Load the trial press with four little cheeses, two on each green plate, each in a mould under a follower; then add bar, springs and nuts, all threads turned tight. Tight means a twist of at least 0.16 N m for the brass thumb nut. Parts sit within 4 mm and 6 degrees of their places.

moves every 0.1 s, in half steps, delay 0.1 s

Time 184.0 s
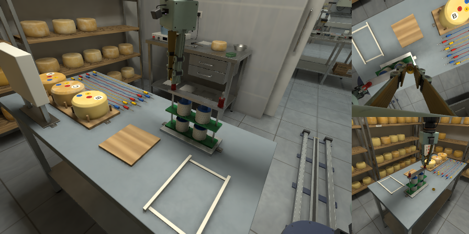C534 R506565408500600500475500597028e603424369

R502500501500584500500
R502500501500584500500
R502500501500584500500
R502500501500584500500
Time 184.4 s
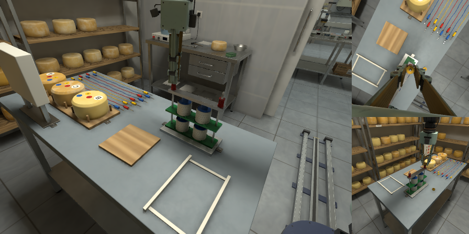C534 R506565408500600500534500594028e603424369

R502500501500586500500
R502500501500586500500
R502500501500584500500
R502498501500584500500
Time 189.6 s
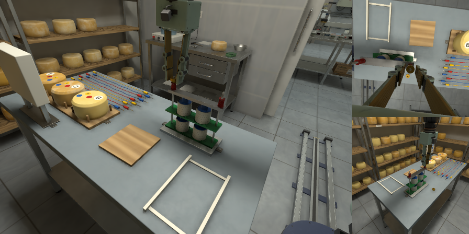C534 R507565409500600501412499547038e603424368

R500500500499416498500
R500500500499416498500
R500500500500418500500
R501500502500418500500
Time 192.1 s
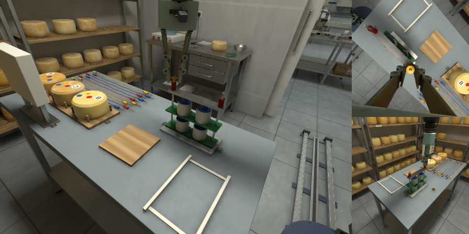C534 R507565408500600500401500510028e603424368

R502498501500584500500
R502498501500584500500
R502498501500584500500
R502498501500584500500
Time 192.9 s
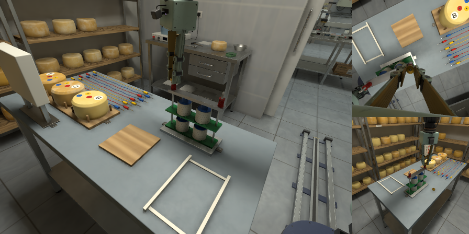C534 R506565408500600500468500595028e603424369

R502498501500584500500
R502498501500584500500
R502498501500584500500
R502498501500584500500
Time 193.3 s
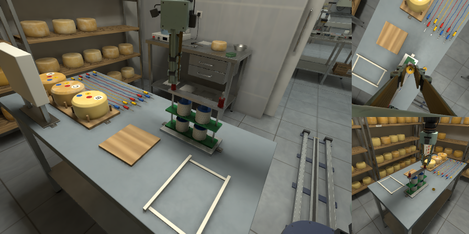C534 R506565408500600500535500594028e603424369

R502498501500584500500
R502498501500586500500
R502498501500586500500
R502498501500584500500
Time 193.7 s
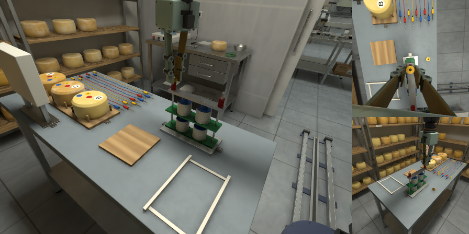C534 R507565408500600500582500557028e603424369

R502498501500584500500
R502498501500586500500
R502498501500586500500
R502498501500584500500
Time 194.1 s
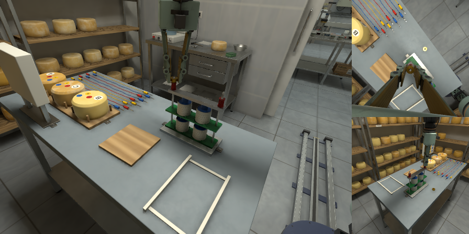C534 R507565408500600500600500507028e603424369

R502498501500584500500
R502498501500584500500
R502498501500584500500
R502498501500584500500
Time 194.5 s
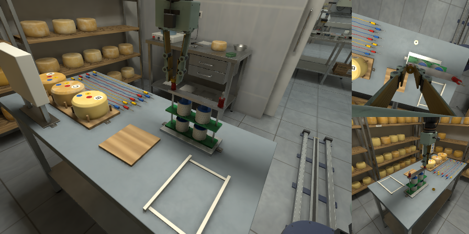C534 R507565408500600500586500449028e603424369

R502498501500586500500
R502498501500586500500
R502498501500584500500
R502498501500584500500
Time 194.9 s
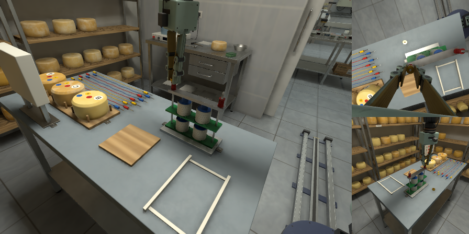C534 R507565408500600500534500406028e603424369

R501498502500584500500
R501498502500574500510
R501496502500544500500
hold
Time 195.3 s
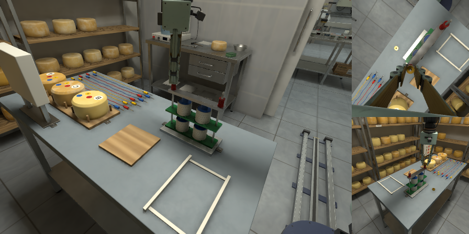C534 R507565409500600500486500401038e603424369

R500500500500502500500
R500502500500490500500
R500500500500460500500
R500500500502432499500
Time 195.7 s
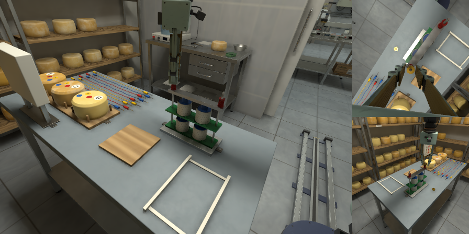C534 R507565409500600500490500400038e603424369

R500500500502418499500
R499500498500416500500
R500500500500418500500
R500500500500418500500
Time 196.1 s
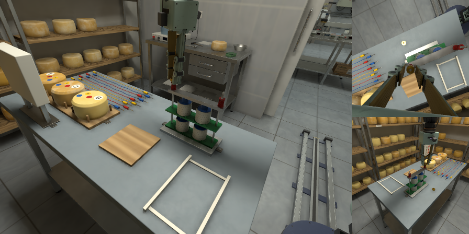C534 R507565409500600501553501415038e603424368

R500500500500418500500
R502500499500418500500
R502500499500418500500
R500500500499418498500
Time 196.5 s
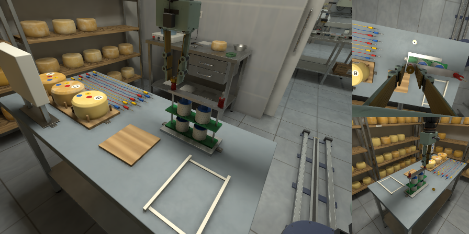C534 R507565409499600501589501454038e603424368

R500500500499418498500
R500500500500416500500
R500498500500418500500
R500500500500418500500
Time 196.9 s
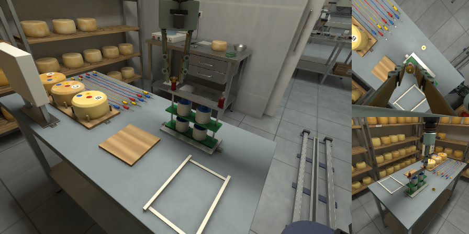C534 R507564409500600500598500520038e603424368

R498502501500418500500
R500500500500418500500
R500500500500418500500
R500500500502418499500
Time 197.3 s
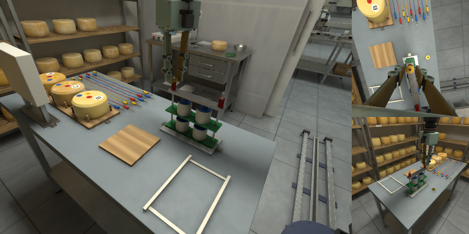C534 R507565409500600500569500572038e603424369

R500500500502418499500
R500500500500418500500
R500500500500416500500
R500500500500418500500
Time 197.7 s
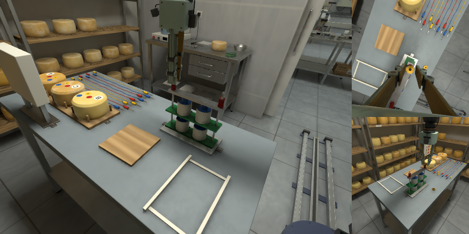C534 R507565409500600500516500599038e603424368

R500498500500418500500
R500500500499418498500
R500500500500418500500
R500500500500418500500
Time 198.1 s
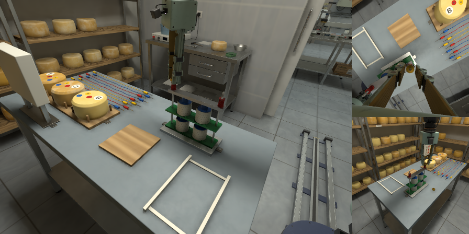C534 R507565409500600500464500593038e603424369

R501500502502418499500
R500500500502418499500
R499500498500418500500
R500500500500418500500
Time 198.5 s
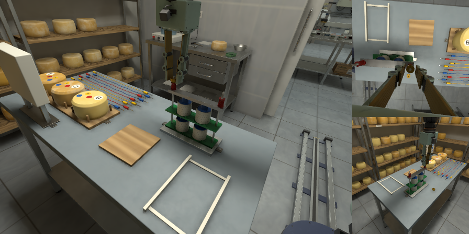C534 R507565409500600501413500550038e603424368

R500500500500424500500
R500500500500452500500
R500500500500482500500
hold
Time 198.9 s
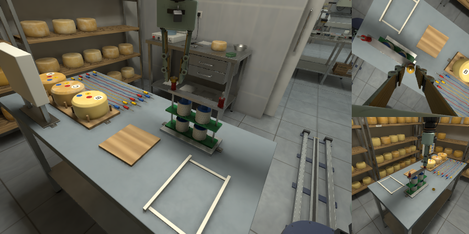C534 R507565409500600500401500515038e603424368

R500500500500500500484
hold
hold
hold
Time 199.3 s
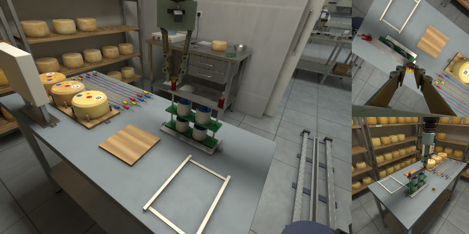C534 R507565409500600500401500515029e603424368

hold
hold
R502500499500534500500
R502500499500566500500
R502500499500580500500
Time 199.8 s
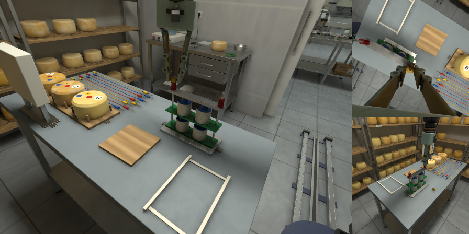C534 R507565409500600501405499530028e603424368

R500500500500582500500
R500500500500582500500
R500500500500582500500
R500500500500582500500
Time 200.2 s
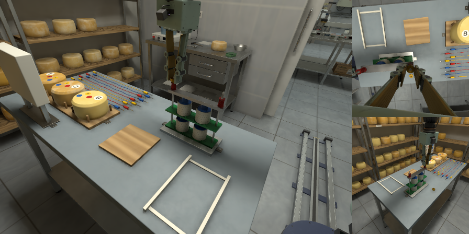C534 R507565409500600501438500578028e603424368

R500500500500580500500
R500500500501580502500
R501500502501580502500
R499500502500582500500
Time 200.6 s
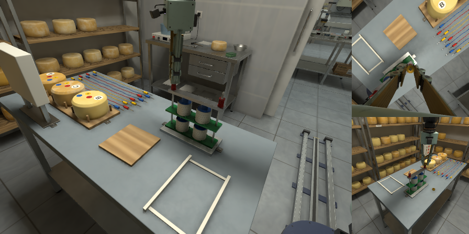C534 R507565408500600501492499600028e603424368

R499500502500582500500
R499500502500580500500
R499500502501580502500
R499500502501582502500
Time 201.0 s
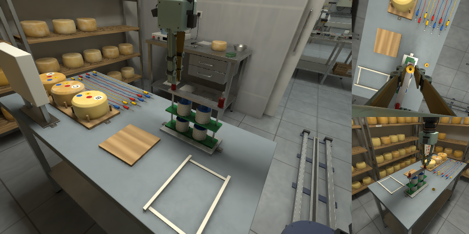C534 R507565408500600500555500583028e603424368

R499500502501582502500
R499500504500582500500
R501498504500580500500
R501498504501580502500
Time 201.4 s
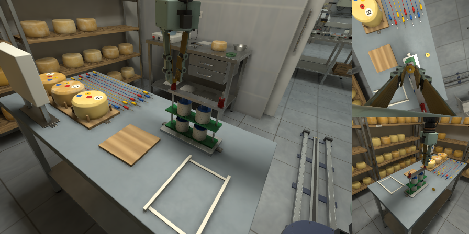C534 R507565408500600500590500544028e603424368

R501498504502580501500
R501498504500582500500
R501498504500578500500
R501498504500562500500
